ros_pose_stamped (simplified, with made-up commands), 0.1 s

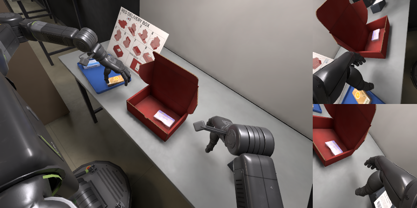R 474 -292 164, 0 0 -100, 87 49 0, 84, tips 15 -3 124, 21 96 125, 4 96 125, -12 96 121, -28 97 106. L 406 187 118, 0 0 -100, -70 71 0, 74, tips 15 -2 125, 21 -91 125, 4 -91 125, -12 -92 122, -27 -90 109. Base. Camera 130 -290 635, 50 38 -78, 71 -70 11
right_pose: {position: {x: 0.4741, y: -0.2922, z: 0.1635}, orientation: {x: -0.507, y: -0.862, z: 0.002, w: 0.002}}
right_gripper: {position: 0.0841}
right_thumb: {thumb_x: 0.0147, thumb_y: -0.0027, thumb_z: 0.1243}
right_index: {index_x: 0.0212, index_y: 0.0965, index_z: 0.1252}
right_middle: {middle_x: 0.0041, middle_y: 0.0964, middle_z: 0.1253}
right_ring: {ring_x: -0.0122, ring_y: 0.0965, ring_z: 0.1214}
right_little: {little_x: -0.0279, little_y: 0.0970, little_z: 0.1062}
left_pose: {position: {x: 0.4058, y: 0.1865, z: 0.1179}, orientation: {x: 0.378, y: -0.926, z: 0.000, w: 0.002}}
left_gripper: {position: 0.0742}
left_thumb: {thumb_x: 0.0148, thumb_y: -0.0020, thumb_z: 0.1247}
left_index: {index_x: 0.0207, index_y: -0.0913, index_z: 0.1251}
left_middle: {middle_x: 0.0035, middle_y: -0.0910, middle_z: 0.1248}
left_ring: {ring_x: -0.0121, ring_y: -0.0920, ring_z: 0.1219}
left_little: {little_x: -0.0271, little_y: -0.0902, little_z: 0.1088}
base: {forward: 0.0000, left: 0.0000, turn_left: 0.000}

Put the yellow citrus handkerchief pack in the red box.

right_pose: {position: {x: 0.4740, y: -0.2921, z: 0.1636}, orientation: {x: -0.507, y: -0.862, z: 0.002, w: 0.001}}
right_gripper: {position: 0.0840}
right_thumb: {thumb_x: 0.0151, thumb_y: -0.0021, thumb_z: 0.1243}
right_middle: {middle_x: 0.0039, middle_y: 0.0955, middle_z: 0.1254}
right_ring: {ring_x: -0.0122, ring_y: 0.0967, ring_z: 0.1214}
right_little: {little_x: -0.0276, little_y: 0.0971, little_z: 0.1064}
left_pose: {position: {x: 0.4089, y: 0.2096, z: 0.1119}, orientation: {x: 0.287, y: -0.958, z: 0.001, w: 0.000}}
left_gripper: {position: 0.0741}
left_thumb: {thumb_x: 0.0148, thumb_y: -0.0016, thumb_z: 0.1238}
left_index: {index_x: 0.0206, index_y: -0.0907, index_z: 0.1251}
left_middle: {middle_x: 0.0036, middle_y: -0.0902, middle_z: 0.1252}
left_ring: {ring_x: -0.0121, ring_y: -0.0922, ring_z: 0.1219}
left_little: {little_x: -0.0277, little_y: -0.0925, little_z: 0.1082}
